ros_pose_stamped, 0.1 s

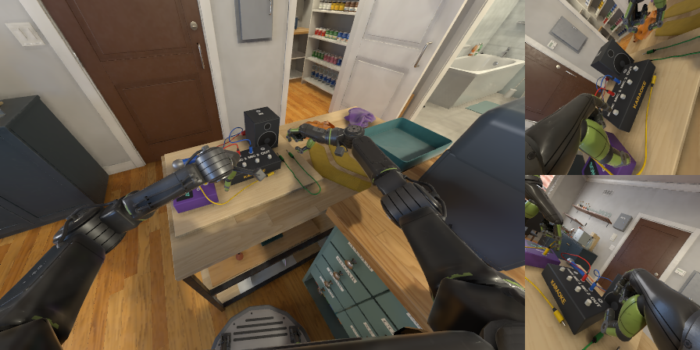R 676 -172 150, 26 58 -77, 41 65 64, 16, tips 17 25 106, 17 69 108, 6 43 74, -10 40 66, -21 39 60. L 531 67 144, 20 16 -97, -96 22 -16, 58, tips 15 3 124, 15 -97 126, 6 -43 74, -10 -40 66, -21 -39 60. Base. Camera 105 -8 576, 70 -6 -72, -8 -100 0
right_pose: {position: {x: 0.6761, y: -0.1724, z: 0.1501}, orientation: {x: 0.245, y: 0.908, z: 0.336, w: 0.053}}
right_gripper: {position: 0.0159}
right_thumb: {thumb_x: 0.0173, thumb_y: 0.0253, thumb_z: 0.1064}
right_index: {index_x: 0.0169, index_y: 0.0689, index_z: 0.1080}
right_middle: {middle_x: 0.0065, middle_y: 0.0433, middle_z: 0.0737}
right_ring: {ring_x: -0.0098, ring_y: 0.0401, ring_z: 0.0658}
right_little: {little_x: -0.0215, little_y: 0.0387, little_z: 0.0598}
left_pose: {position: {x: 0.5305, y: 0.0672, z: 0.1436}, orientation: {x: -0.623, y: 0.771, z: 0.000, w: 0.130}}
left_gripper: {position: 0.0583}
left_thumb: {thumb_x: 0.0149, thumb_y: 0.0032, thumb_z: 0.1242}
left_index: {index_x: 0.0146, index_y: -0.0967, index_z: 0.1255}
left_middle: {middle_x: 0.0064, middle_y: -0.0435, middle_z: 0.0741}
left_ring: {ring_x: -0.0100, ring_y: -0.0401, ring_z: 0.0661}
left_little: {little_x: -0.0211, little_y: -0.0391, little_z: 0.0595}
base: {forward: 0.0000, left: 0.0000, turn_left: 0.000}

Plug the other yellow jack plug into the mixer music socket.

right_pose: {position: {x: 0.6761, y: -0.1723, z: 0.1501}, orientation: {x: 0.245, y: 0.908, z: 0.336, w: 0.053}}
right_thumb: {thumb_x: 0.0173, thumb_y: 0.0252, thumb_z: 0.1064}
right_index: {index_x: 0.0170, index_y: 0.0695, index_z: 0.1084}
right_middle: {middle_x: 0.0065, middle_y: 0.0433, middle_z: 0.0738}
right_ring: {ring_x: -0.0098, ring_y: 0.0401, ring_z: 0.0655}
right_little: {little_x: -0.0213, little_y: 0.0386, little_z: 0.0598}
left_pose: {position: {x: 0.5327, y: 0.0501, z: 0.1369}, orientation: {x: -0.669, y: 0.739, z: -0.027, w: 0.079}}
left_thumb: {thumb_x: 0.0151, thumb_y: 0.0033, thumb_z: 0.1242}
left_middle: {middle_x: 0.0064, middle_y: -0.0433, middle_z: 0.0742}
left_little: {little_x: -0.0213, little_y: -0.0392, little_z: 0.0594}
base: {forward: 0.0001, left: -0.0001, turn_left: 0.000}
